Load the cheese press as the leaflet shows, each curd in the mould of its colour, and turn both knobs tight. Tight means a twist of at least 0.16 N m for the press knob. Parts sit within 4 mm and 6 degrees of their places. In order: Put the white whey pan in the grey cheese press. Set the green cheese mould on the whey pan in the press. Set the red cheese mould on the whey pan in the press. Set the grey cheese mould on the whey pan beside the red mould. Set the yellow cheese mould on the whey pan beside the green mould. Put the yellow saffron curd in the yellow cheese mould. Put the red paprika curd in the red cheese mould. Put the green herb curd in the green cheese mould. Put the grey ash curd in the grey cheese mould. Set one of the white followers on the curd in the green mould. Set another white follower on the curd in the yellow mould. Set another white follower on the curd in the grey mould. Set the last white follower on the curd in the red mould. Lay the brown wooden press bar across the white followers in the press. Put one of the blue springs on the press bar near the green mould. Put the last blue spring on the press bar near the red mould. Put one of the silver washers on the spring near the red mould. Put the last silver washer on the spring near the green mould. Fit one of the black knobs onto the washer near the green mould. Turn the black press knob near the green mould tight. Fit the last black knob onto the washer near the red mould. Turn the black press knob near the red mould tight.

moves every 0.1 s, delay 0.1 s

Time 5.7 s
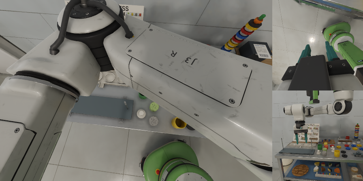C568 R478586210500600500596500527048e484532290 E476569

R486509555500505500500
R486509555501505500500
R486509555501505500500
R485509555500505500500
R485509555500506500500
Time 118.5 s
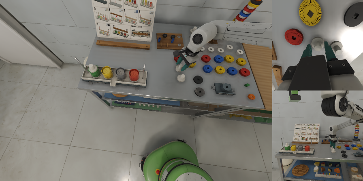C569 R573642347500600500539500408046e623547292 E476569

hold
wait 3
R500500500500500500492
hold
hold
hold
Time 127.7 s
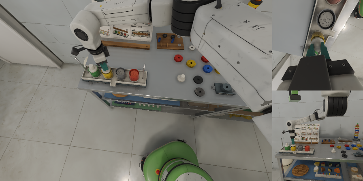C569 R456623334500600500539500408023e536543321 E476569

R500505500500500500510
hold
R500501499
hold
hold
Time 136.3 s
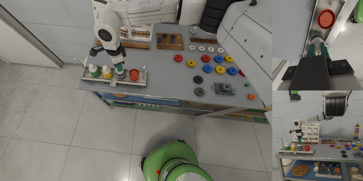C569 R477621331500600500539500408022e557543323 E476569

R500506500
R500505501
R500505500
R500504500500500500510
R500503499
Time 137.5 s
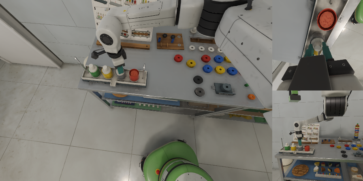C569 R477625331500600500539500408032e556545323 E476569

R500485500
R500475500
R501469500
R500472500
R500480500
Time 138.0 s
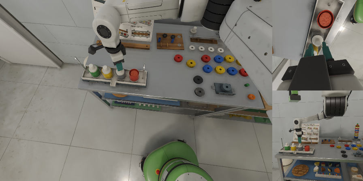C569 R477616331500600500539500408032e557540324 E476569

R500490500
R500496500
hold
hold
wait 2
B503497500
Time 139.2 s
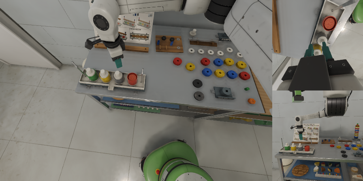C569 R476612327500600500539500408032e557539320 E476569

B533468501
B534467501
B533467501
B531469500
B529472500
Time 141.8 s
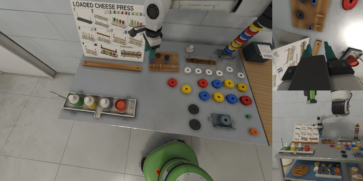C569 R521610351500600500530500405045e593531316 E476569

R551506524500503500500
R551506523500503499500
R551505523500504499500
R551505524501504500500
R551505524501503500500
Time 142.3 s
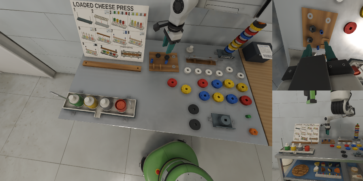C569 R548613363500600499524499403045e606533309 E476569

R551505523500503500500
R551505523500503500500
R551506523500503500500
R550507523501504500500
R549509523501504499500
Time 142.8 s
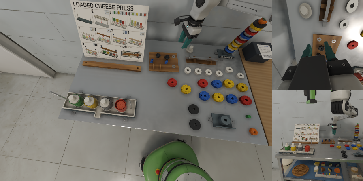C569 R578617377500600499518499402045e611536305 E476569

R546512522500503499500
R541517519500502500500
R529519513
R516517507501501499500
R505511503
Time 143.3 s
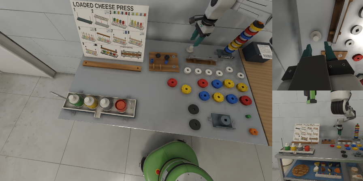C569 R598624385499600499514499401045e606541307 E476569

hold
hold
hold
hold
R500509501
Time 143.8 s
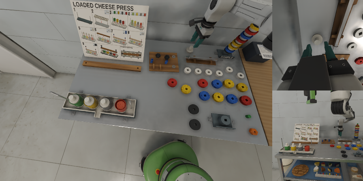C569 R599626386501600500513500401045e605543308 E476569

R500518502
R499524502
R499521501500500501471
R500515500
R500507500
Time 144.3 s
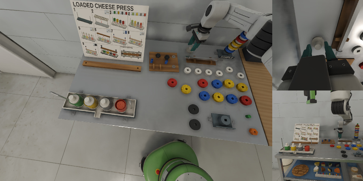C569 R599636387500600500513500401045e599548309 E476569

hold
hold
hold
hold
hold
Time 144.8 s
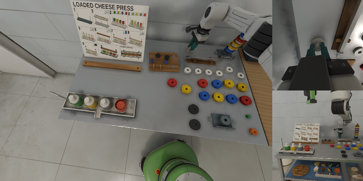C569 R599637387500600500513500401023e598550309 E476569

hold
R500499500500500500492
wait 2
R500490499
R499480499
R491468494500501500500
R480463486500502500500
R469468477500502500500
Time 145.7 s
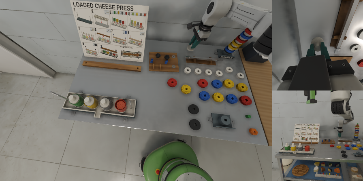C569 R596627386500600500513500401022e607542306 E476569

R460479470499502500500
R453489467499503500500
R452493466e510495493
R452497465500503501500
R452497466500503501500
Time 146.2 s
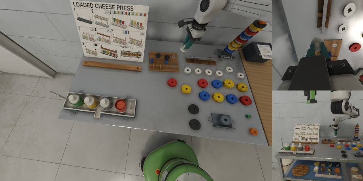C569 R574619370500600501509501400022e615536302 E476569

R452497466499503500500
R452498466499503500500
R452498466
R453497466500502500500
R453497466500503500500
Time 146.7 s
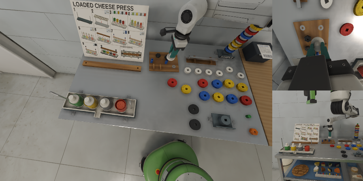C569 R552618354500600500504500400022e613535304 E476569

R452498467499503500500e482505512
R453498467499503501500
R453497466500503501500
R454496465500502500500
R454497464500502500500
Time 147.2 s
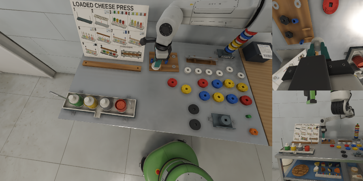C569 R527616337500600500499500400022e602536311 E476569

R454497464500503500500
R455496463500503500500
R457496462500503500500e462509512
R459496460
R461495458499502500500
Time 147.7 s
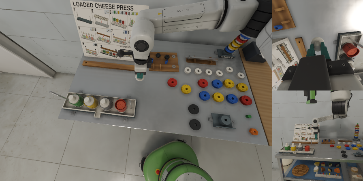C569 R503615318500600500494500400022e584538319 E476569

R464494458499503500500
R474495464
R483496472500501501500
R489497478500501501500
R490497479500501500500
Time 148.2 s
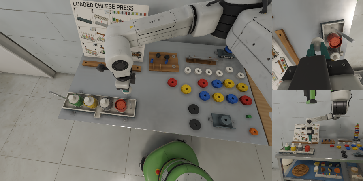C569 R487612299500600500490500400022e566541322 E476569

R487498471500502500500
R484501463500502500500
R487507467
R492511479
R497508491
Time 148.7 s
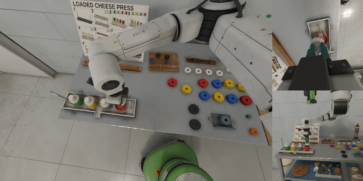C569 R481613284500600500488500401022e553544322 E476569

R499503497
hold
hold
R500501500
R500503500
R500505500
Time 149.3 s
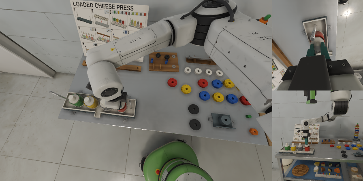C569 R480616282500600500488500401022e551546321 E476569

R501506501e501505498
R501506501e501505498
R500505500e501506498
R500505499500501500510e500504499
R500503500e500502499
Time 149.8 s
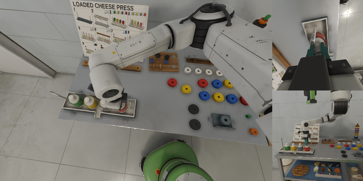C569 R480619282500600500488500401022e552548320 E476569

hold
hold
hold
hold
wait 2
R500491500
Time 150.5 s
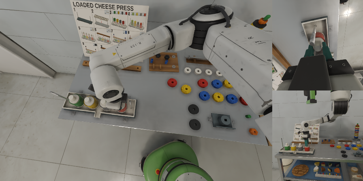C569 R480620282500600500487500401032e552549320 E476569

R499482502500500500523
R493477511501499501500
R485478524501499502500
R477483537500500503500
R473490545500501504500
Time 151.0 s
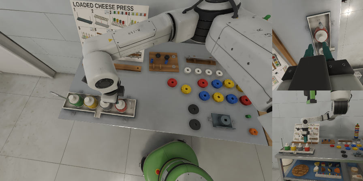C569 R476611289498600501488500401038e552544322 E476569

R471496549500500504500
R470498550501500504500
R470499550501500504500e488501499
R470499549501500504500e485503498
R470500549501500504500
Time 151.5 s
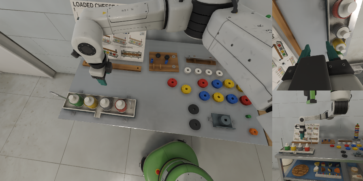C569 R460609314492600501487500401055e548541322 E476569

R469500550501500504500
R470501550501500504500
R470502549501500504500
R471506547501500505500
R472513545501500505500
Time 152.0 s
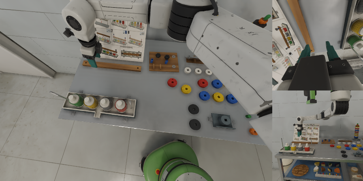C569 R443610343484599501487499401055e531541319 E476569

R477523538501500504500
R481531530502500503500
R489531518
R495525508501500501500
R499515502
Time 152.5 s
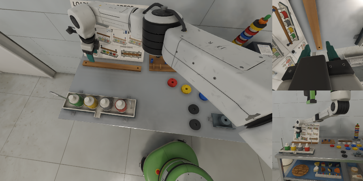C569 R436622356480598502488500401055e517546312 E476569

hold
hold
hold
R506503499500500499500
R514507498500500497500
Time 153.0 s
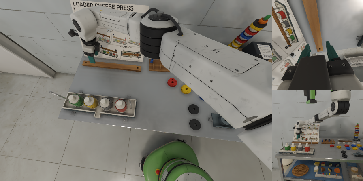C569 R436624356480598503488500401055e515548311 E476569

R525512497499500494500
R533516495499500491500
R538518495499500489500
R537519495499500490500
R532519496499500492500
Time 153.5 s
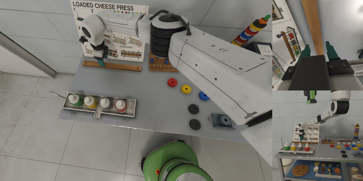C569 R451632354493600501488501401055e523550314 E476569

R526519497499500494500
R514518498
R505516499499500499460
R500510499500500500460
R500504500500500500460
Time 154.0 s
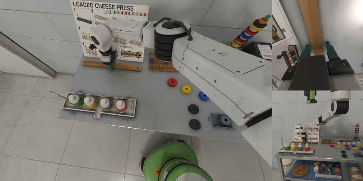C569 R459642353500600500488500401055e526555313 E476569

R500501500
hold
R500500500500501500460
R500500500500501500460
hold
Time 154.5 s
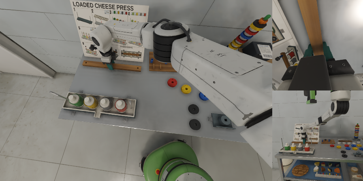C569 R459642353500600500487500401036e526555313 E476569

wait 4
R500491500
R500481499
R500470499
R498465495
R490463484
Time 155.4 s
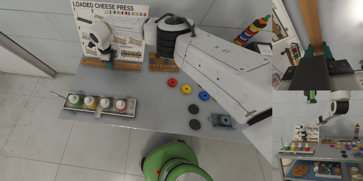C569 R459634352500600500487500401035e530550316 E476569

R483464472
R478468463
R476471460
R474473458
R474474457e485491497
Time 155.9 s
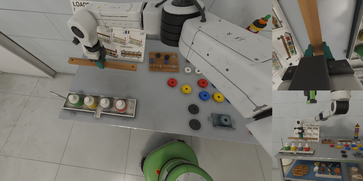C569 R449617336500600500487500401035e527542318 E476569

R475474457e483494495
R474475457e480491494
R474475457
R475475458
R476475459
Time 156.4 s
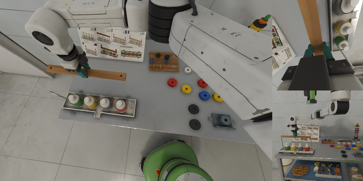C569 R437605316500600500487500401035e519538316 E476569

R477478462
R482484470
R488489479
R494494490
hold
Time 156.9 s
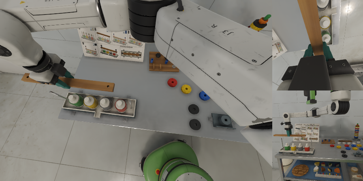C569 R426595299500600500487500401035e508533311 E476569

hold
hold
R508500495
R518500490
R529500485
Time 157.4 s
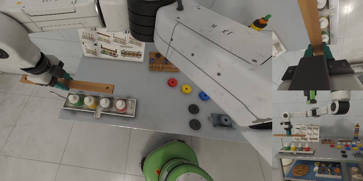C569 R429595296500600500487500401035e510533312 E476569

R536500482
R539501480
R537502481
R529504485
R520506489
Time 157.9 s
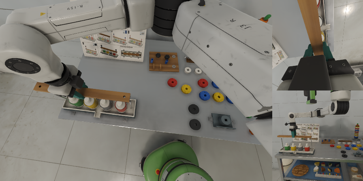C569 R447597287500600500487500401035e523534318 E476569

R510507494e507508501
R504508498500499500500
R501507500
R500507500
hold
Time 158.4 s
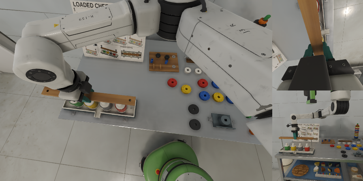C569 R450601286500600500488500401035e525538318 E476569

R500501500
hold
hold
R500505500
R500511500
R500517500
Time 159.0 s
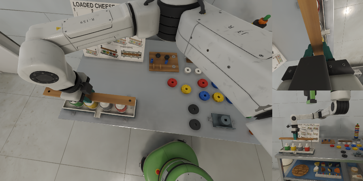C569 R449603286500600500488500401035e525539318 E476569

R500519500
R500515500
R500510500
R500506500
R500504500
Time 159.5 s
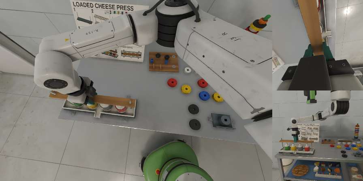C569 R449611286500600500488500401035e525543317 E476569

R500502500
hold
hold
hold
R500497500
R500495500
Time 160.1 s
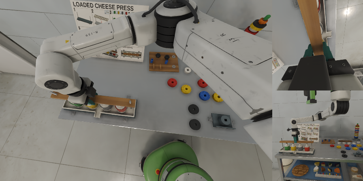C569 R449611286501600500488500401035e525543317 E476569

R500495500
R500496499
R500498499
R500500500
R500503500
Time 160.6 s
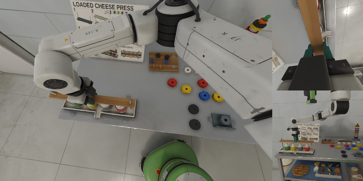C569 R449610285500600500488500401035e525542317 E476569

R500505500
hold
hold
hold
R500503500
R500507500
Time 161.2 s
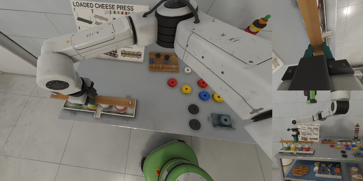C569 R449612286500600500488500401035e525543317 E476569

R501507500
R501505500500500500510
R500503500
hold
hold
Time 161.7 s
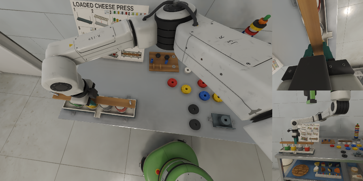C569 R449615286500600500487500401035e525545316 E476569

hold
hold
hold
hold
R500491500
R502482502500499500491
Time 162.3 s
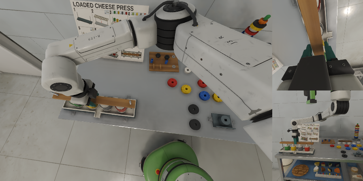C569 R449614286500600500488500401045e525544316 E476569

R512478511500492500500
R524480522500484500500
R534486532500478500500
R539492538500475500500e547491512
R541496540500475499500e548494509
